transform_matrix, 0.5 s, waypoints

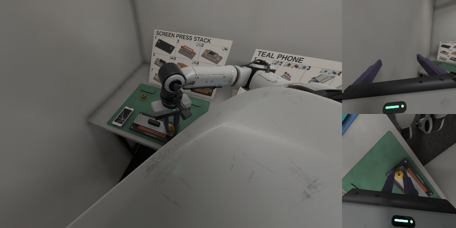R 327 -236 52, 1 0 -100, 38 92 0, 28. L 361 385 427, 91 -41 -11, -41 -91 0, 128. Base. Head -42 52. Camera 125 -50 506, 45 -41 -79, -68 -74 0
right matrix: -0.925 0.381 0.005 0.327 0.381 0.925 -0.004 -0.236 -0.007 -0.002 -1.000 0.052; gripper: 0.028
left matrix: 0.101 -0.410 0.906 0.361 -0.048 -0.912 -0.408 0.385 0.994 -0.002 -0.112 0.427; gripper: 0.128
base: 0.000 0.000 0.000
head: -0.741 0.914

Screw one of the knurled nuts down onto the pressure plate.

right matrix: -0.093 0.996 0.006 0.327 0.996 0.093 -0.006 -0.235 -0.006 0.005 -1.000 0.051; gripper: 0.000
left matrix: 0.101 -0.410 0.906 0.361 -0.048 -0.912 -0.408 0.385 0.994 -0.003 -0.112 0.427
head: -0.740 0.914
